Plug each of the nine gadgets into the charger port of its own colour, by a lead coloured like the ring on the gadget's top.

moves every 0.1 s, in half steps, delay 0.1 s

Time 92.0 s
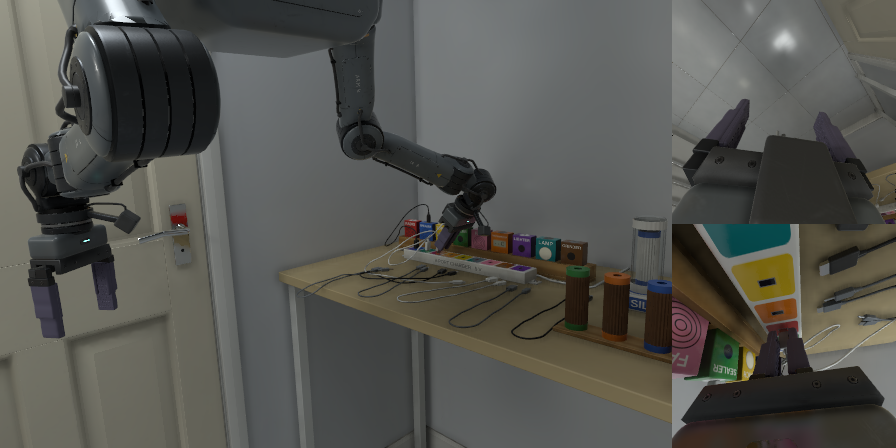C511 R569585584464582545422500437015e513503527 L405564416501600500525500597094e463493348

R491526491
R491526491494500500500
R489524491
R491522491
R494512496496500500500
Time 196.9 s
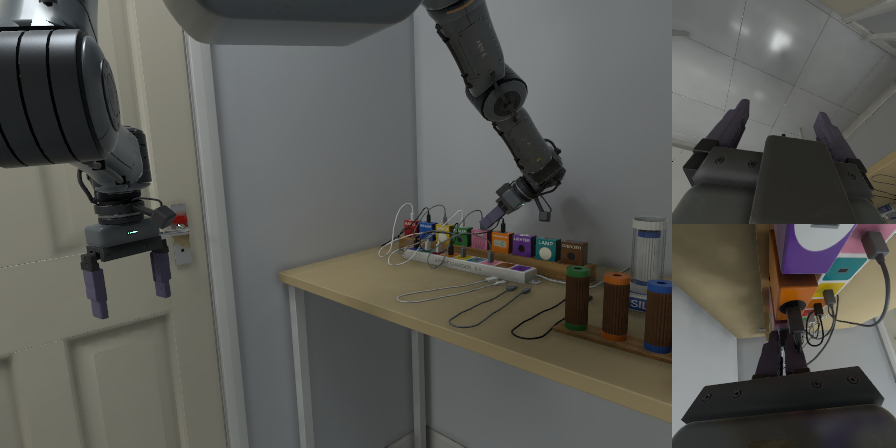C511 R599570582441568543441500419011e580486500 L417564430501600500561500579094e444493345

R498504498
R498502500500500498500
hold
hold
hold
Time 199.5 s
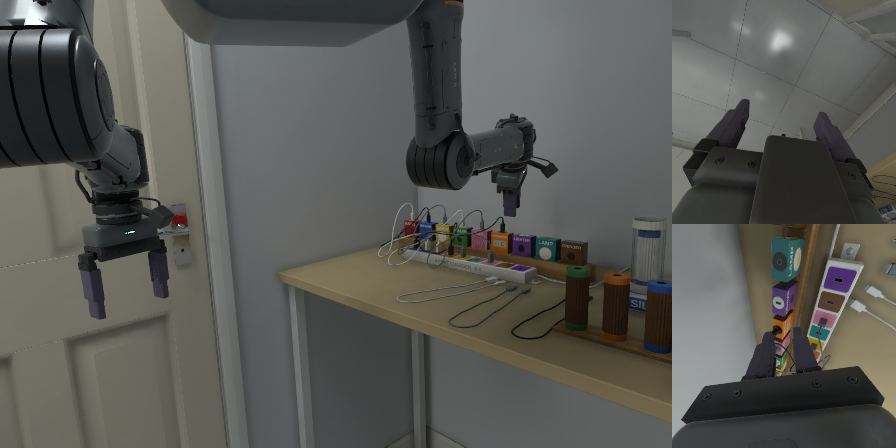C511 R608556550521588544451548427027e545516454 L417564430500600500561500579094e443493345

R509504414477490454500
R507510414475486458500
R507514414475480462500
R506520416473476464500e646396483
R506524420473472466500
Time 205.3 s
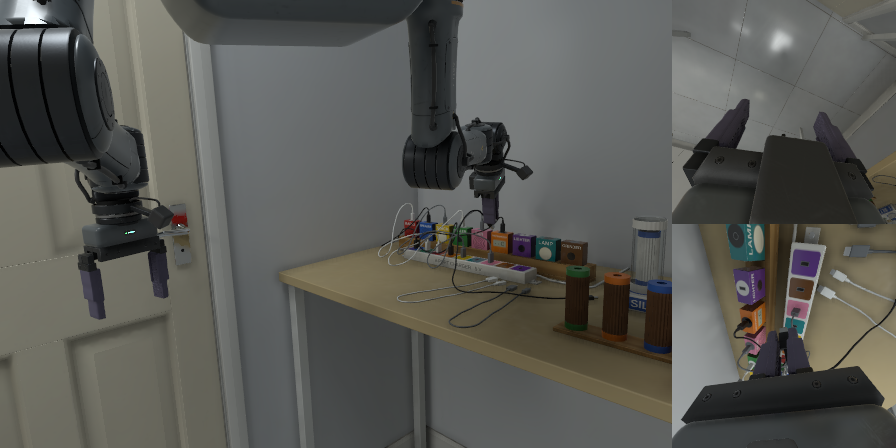C511 R594562552509595530443530423015e537515462 L417564430500600500561500579094e443493345

R488532525514518555500
R489546519512516553500
R491562515508514547500
R493568508506510533500
R498560502
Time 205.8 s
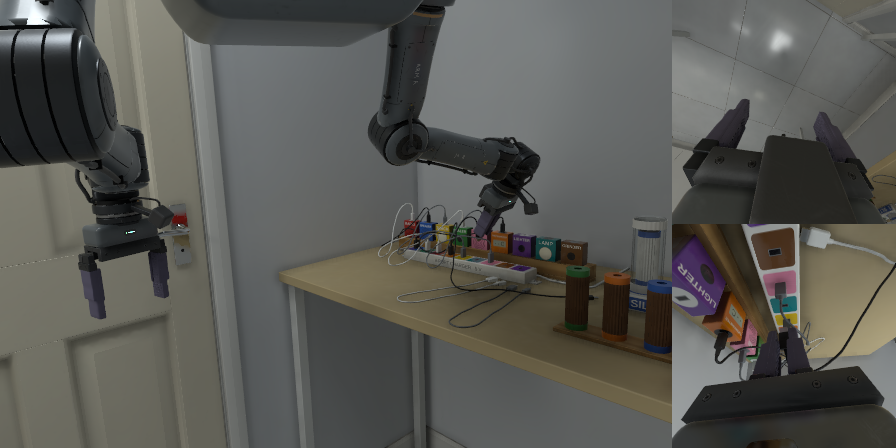C511 R590573559468584543424504436015e531504492 L417564430500600500561500579094e444493345

R498540500500502502500
R500518498
hold
hold
hold
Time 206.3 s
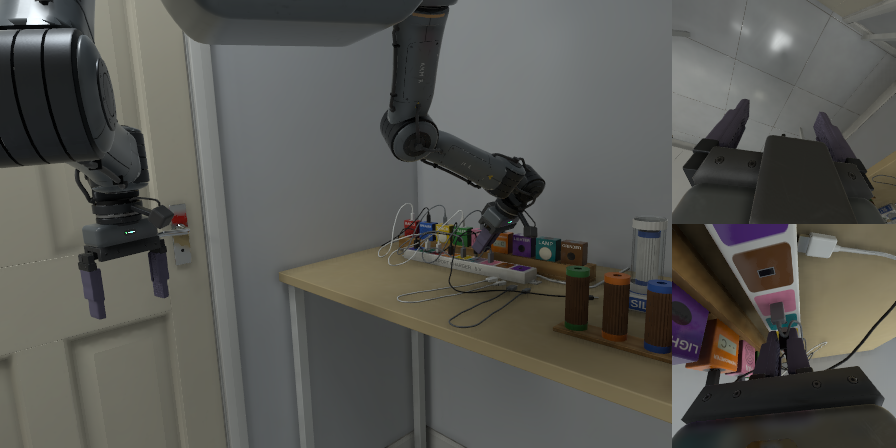C511 R589582560464582545422500437015e536503494 L417564430500600500561500579094e444493345

R502506498
R502510498
R502512500
R502510500
R500510498
R498510498
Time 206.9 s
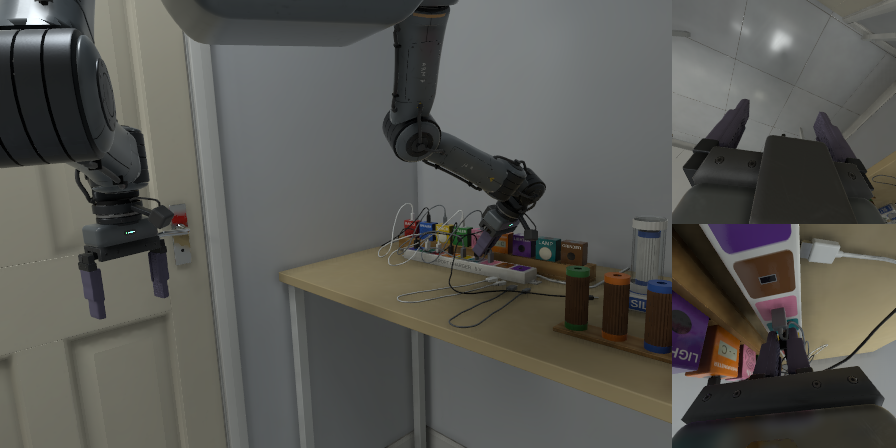C511 R589584560464582545422500437015e537503494 L417564430500600500561500579094e444493345

hold
hold
hold
R496514496496500500500
R492520493
R493524491
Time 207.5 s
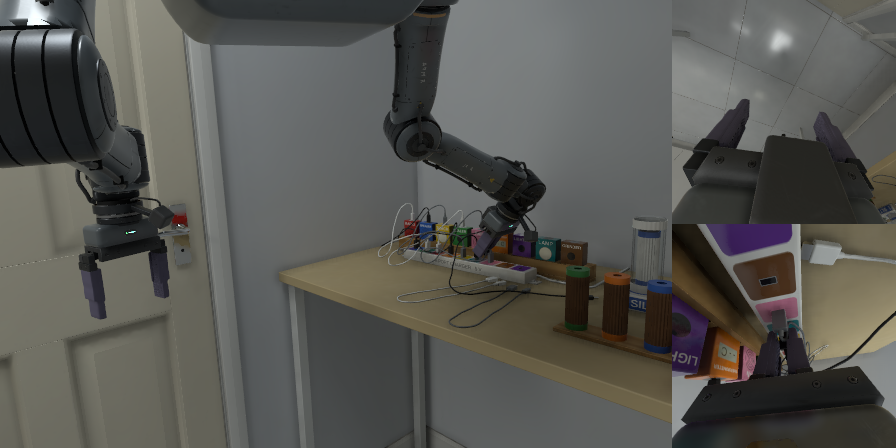C511 R589584560464582545422499437015e537503494 L417564430501600500561500579094e444493345

R491526491
R491528491
R491532491494500498500
hold
R493522491
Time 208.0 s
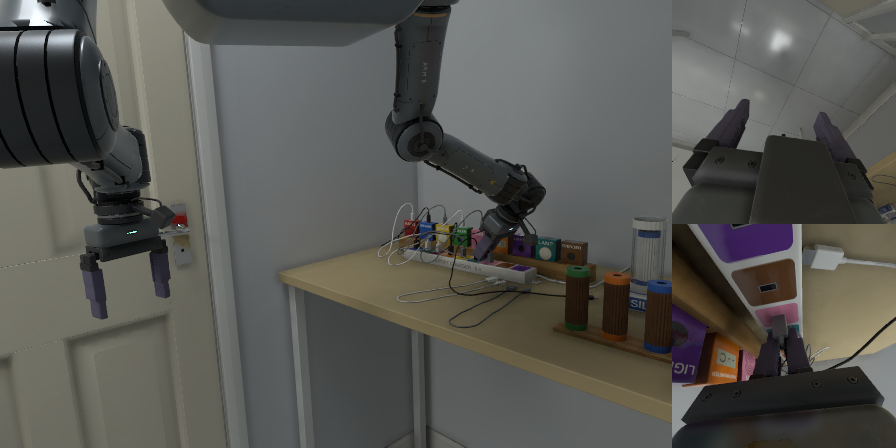C511 R589586560463581545422500437015e538504493 L417564430501600500561500579094e444493345

R496514496496502500500
R500504498498500500500
R502502500
hold
hold
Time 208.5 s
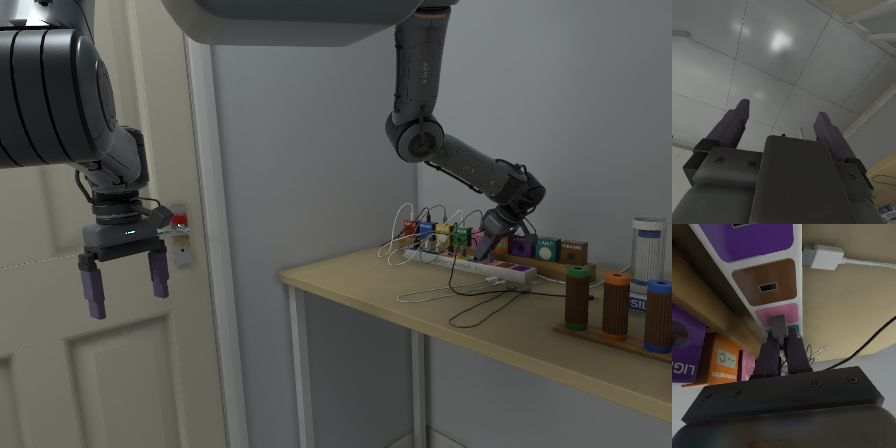C511 R589586560463582544422499437015e538504494 L417564430500600500561500579094e444493345

R500500500
hold
hold
hold
R500500500500500500512
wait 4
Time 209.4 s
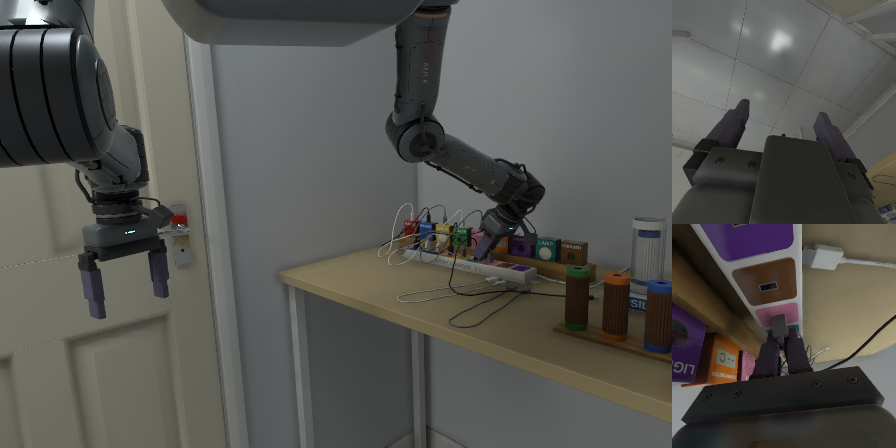C511 R589586560464582544422499437022e538504493 L417564430500600500561500579094e443493345

R498502500
R500500500
R507480490500500498500
R514456479500500496500
R523442468496496480500
R527438458489492461500
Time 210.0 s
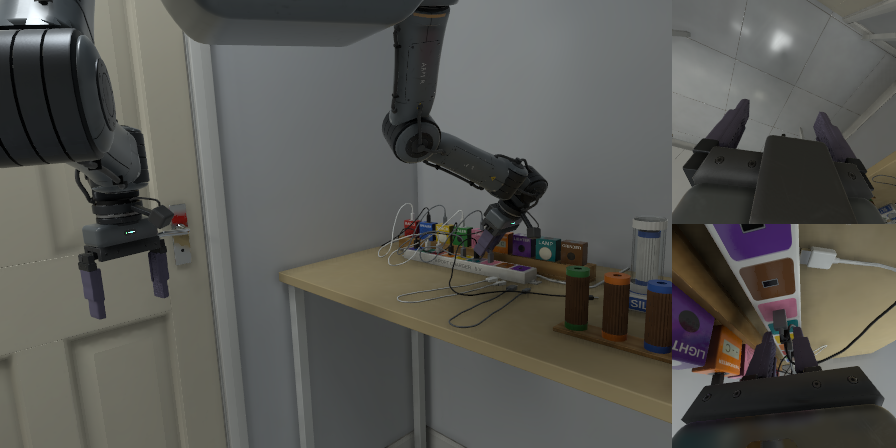C511 R591581557465583544422501437027e536504493 L417564430500600500561500579094e443493345

R526446452484490449500
R526460450482490444500
R528474446480490444500
R531480442478492446500
R531486434476494448500e626510347
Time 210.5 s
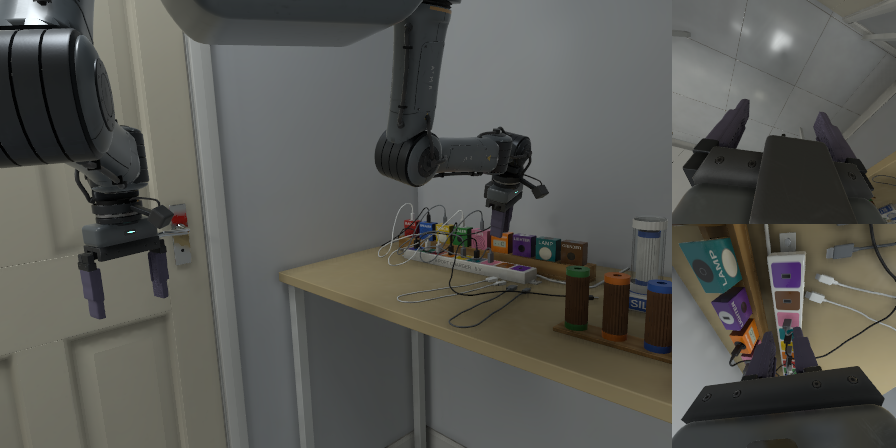C511 R599568544503596529434524429027e533515464 L417564430500600500561500579094e443493345

R534492428474496450500e663482368
R534502424472496452500
R534508422467496455500
R536516421461496461500
R536522421457496463500
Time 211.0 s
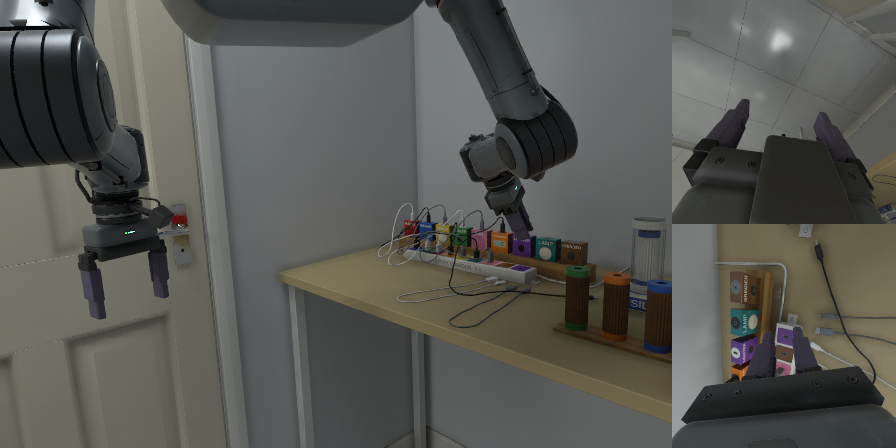C511 R608566525547588506451532419027e579506434 L417564429501600500561500579094e444493345

R536532425454494466500
R535544431452494468500
R528558444456494475500
R523568458461492479500
R516564473473494488500
